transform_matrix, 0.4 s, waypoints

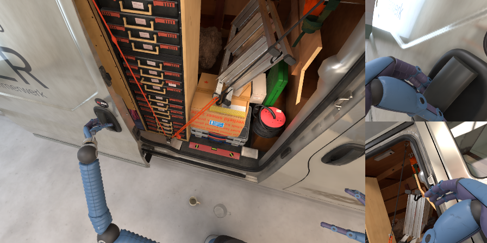R 425 -101 1379, 48 87 -14, 79 -36 49, 116, tips 15 -27 139, 23 111 142, 6 111 142, -11 112 137. L 610 955 1192, 89 -16 -42, -17 -99 0, 50, tips 14 7 142, 23 -58 142, 6 -59 142, -11 -64 139. Camera 221 346 2085, 48 17 -86, 28 -96 -4
right matrix: -0.378 0.794 0.476 0.425 0.344 -0.357 0.868 -0.101 0.860 0.492 -0.138 1.379; gripper: 0.116; thumb: 0.015 -0.027 0.139; index: 0.023 0.111 0.142; middle: 0.006 0.111 0.142; ring: -0.011 0.112 0.137
left matrix: 0.413 -0.172 0.894 0.610 -0.070 -0.985 -0.158 0.955 0.908 0.002 -0.419 1.192; gripper: 0.050; thumb: 0.014 0.007 0.142; index: 0.023 -0.058 0.142; middle: 0.006 -0.059 0.142; ring: -0.011 -0.064 0.139

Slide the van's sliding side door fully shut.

right matrix: -0.378 0.794 0.476 0.425 0.344 -0.357 0.869 -0.099 0.860 0.492 -0.138 1.379
left matrix: 0.415 -0.171 0.894 0.610 -0.069 -0.985 -0.157 0.929 0.907 0.004 -0.420 1.191; gripper: 0.030; thumb: 0.015 -0.006 0.144; index: 0.022 -0.057 0.141; ring: -0.011 -0.064 0.137
